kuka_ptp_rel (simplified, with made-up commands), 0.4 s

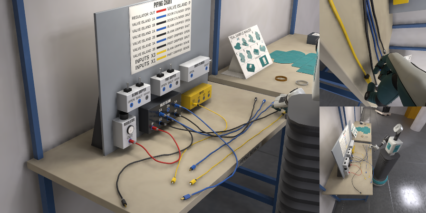R joints -50 41 113 -33 -66 55, 160 -514 17, -25 -65 -72, 93 -36 0, 12, tips 17 28 106, 18 66 107, 7 44 74, -10 40 66, -22 39 60. Torso joints 414. Base. Camera 175 1663 963, 27 -88 -40, -96 -29 -1

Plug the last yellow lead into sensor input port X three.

PTP_REL {A1 1.47, A2 -2.49, A3 -3.50, A4 -2.62, A5 4.37, A6 -0.83}
